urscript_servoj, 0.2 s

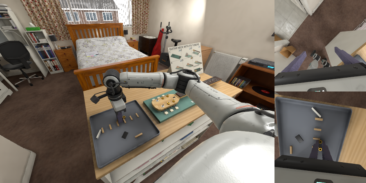R joints 77 33 -79 98 -100 95 -22, 467 -137 17, 0 0 -100, 100 -9 0, 15. L joints 121 59 -104 99 -72 101 -92, 439 322 202, 0 0 -100, 74 -68 0, 128. Torso joints 367. Base. Camera 142 -47 468, 66 -42 -62, -54 -84 0
servoj([1.3381, 0.5808, -1.3762, 1.7030, -1.7518, 1.6590, -0.3883]) # right
rq_move(225) # right
servoj([2.1180, 1.0276, -1.8116, 1.7316, -1.2546, 1.7577, -1.6129]) # left
rq_move(0) # left
set_torso([0.367])
set_base([0.000, 0.000, 0.0000])

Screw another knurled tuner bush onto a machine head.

servoj([1.3570, 0.5832, -1.3649, 1.7111, -1.7335, 1.6794, -0.3869]) # right
rq_move(255) # right
servoj([2.1186, 1.0283, -1.8113, 1.7325, -1.2543, 1.7582, -1.6125]) # left
set_base([0.000, 0.000, 0.0001])
